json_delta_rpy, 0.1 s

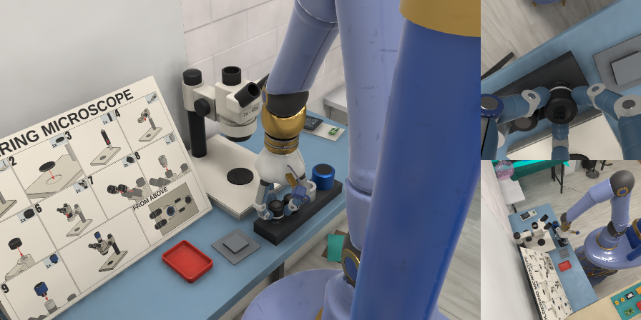R 377 -57 61, 4 2 -100, 69 72 4, 25, tips 0 -20 145, 18 10 145, -18 10 145. Base. Camera -187 339 678, 70 -40 -59, -51 -86 -2

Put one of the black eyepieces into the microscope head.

{"arm": {"position": {"x": -0.6, "y": -1.6, "z": 19.2}, "rotation": {"roll": 0.8, "pitch": -1.7, "yaw": 0.0}, "grip": 0.07, "middle": {"middle_x": -1.0, "middle_y": 0.1, "middle_z": 0.0}}}
